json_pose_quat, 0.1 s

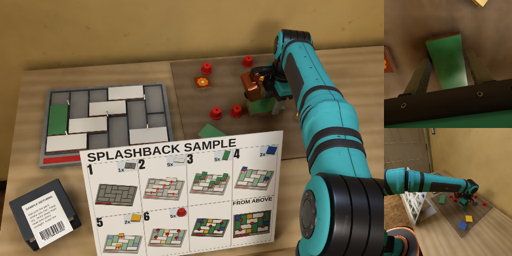R 706 -284 37, 0 0 -100, -100 7 0, 57. Base. Camera 111 231 884, 54 -24 -81, -32 -95 6
{"arm": {"position": [0.706, -0.284, 0.037], "rotation": [0.002, -0.683, 0.730, 0.000], "gripper": 0.057}, "base": [0.000, 0.000, 0.000]}

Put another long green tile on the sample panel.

{"arm": {"rotation": [0.002, -0.682, 0.732, 0.000]}}
